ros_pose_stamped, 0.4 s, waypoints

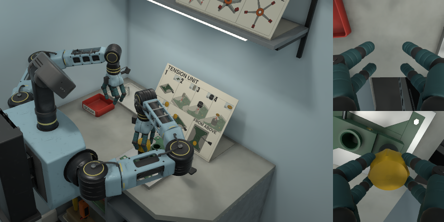R 430 -34 913, 0 0 -100, -89 -46 0, 34, tips 19 -25 130, 19 25 130, -19 27 131, -19 -27 131. L 490 258 956, 0 0 -100, 5 -100 0, 38, tips 19 27 131, 19 -27 131, -19 -27 131, -19 27 131. Base. Camera -365 -979 1954, 57 59 -58, 75 -66 6
right_pose: {position: {x: 0.4299, y: -0.0339, z: 0.9127}, orientation: {x: 0.853, y: -0.521, z: -0.001, w: 0.001}}
right_gripper: {position: 0.0340}
right_thumb: {thumb_x: 0.0190, thumb_y: -0.0250, thumb_z: 0.1302}
right_index: {index_x: 0.0186, index_y: 0.0252, index_z: 0.1302}
right_middle: {middle_x: -0.0186, middle_y: 0.0269, middle_z: 0.1308}
right_ring: {ring_x: -0.0186, ring_y: -0.0270, ring_z: 0.1307}
left_pose: {position: {x: 0.4900, y: 0.2585, z: 0.9557}, orientation: {x: 1.000, y: 0.027, z: -0.002, w: 0.000}}
left_gripper: {position: 0.0378}
left_thumb: {thumb_x: 0.0186, thumb_y: 0.0268, thumb_z: 0.1312}
left_index: {index_x: 0.0186, index_y: -0.0272, index_z: 0.1309}
left_middle: {middle_x: -0.0186, middle_y: -0.0272, middle_z: 0.1309}
left_ring: {ring_x: -0.0186, ring_y: 0.0272, ring_z: 0.1309}
base: {forward: 0.0000, left: 0.0000, turn_left: 0.000}

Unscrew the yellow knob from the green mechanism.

right_pose: {position: {x: 0.4280, y: -0.0333, z: 0.9142}, orientation: {x: 1.000, y: -0.021, z: 0.000, w: 0.001}}
right_gripper: {position: 0.0190}
right_thumb: {thumb_x: 0.0189, thumb_y: -0.0060, thumb_z: 0.1243}
right_index: {index_x: 0.0186, index_y: -0.0017, index_z: 0.1202}
right_middle: {middle_x: -0.0186, middle_y: -0.0029, middle_z: 0.1189}
right_ring: {ring_x: -0.0186, ring_y: 0.0020, ring_z: 0.1197}
left_pose: {position: {x: 0.4895, y: 0.2587, z: 0.9559}, orientation: {x: 1.000, y: 0.027, z: -0.001, w: 0.001}}
left_gripper: {position: 0.0381}
left_thumb: {thumb_x: 0.0186, thumb_y: 0.0270, thumb_z: 0.1313}
left_index: {index_x: 0.0186, index_y: -0.0266, index_z: 0.1315}
left_middle: {middle_x: -0.0186, middle_y: -0.0266, middle_z: 0.1315}
left_ring: {ring_x: -0.0186, ring_y: 0.0266, ring_z: 0.1315}
base: {forward: 0.0000, left: -0.0001, turn_left: 0.000}
